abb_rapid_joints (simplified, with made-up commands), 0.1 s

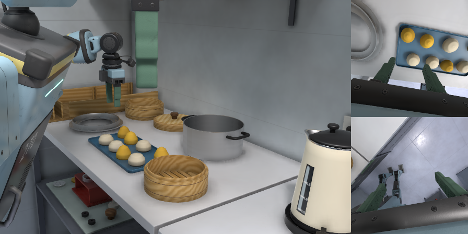R joints 20 125 38 106 -46 106 -144, 342 -362 412, 0 0 -100, 0 -100 0, 110. L joints 120 116 -85 126 94 -100 36, 238 540 151, 0 0 -100, 43 -90 0, 62. Torso joints 431. Base. Camera 336 -792 477, 9 96 -28, 100 -9 2
T_ROB_R: MoveAbsJ [20.1,124.8,37.7,106.3,-45.9,105.6,-144.1], v10, fine, tool0;
T_ROB_R: g_MoveTo 110.0;
T_ROB_L: MoveAbsJ [119.5,116.5,-84.8,126.1,94.3,-99.6,35.5], v10, fine, tool0;
T_ROB_L: g_MoveTo 62.0;
Set_torso [430.6];
Set_base [0.0,0.0,0.0];

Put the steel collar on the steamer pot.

T_ROB_R: MoveAbsJ [20.1,124.8,37.7,106.2,-45.9,105.6,-144.1], v10, fine, tool0;
T_ROB_L: MoveAbsJ [117.3,119.8,-88.4,119.8,91.1,-94.8,28.2], v400, fine, tool0;
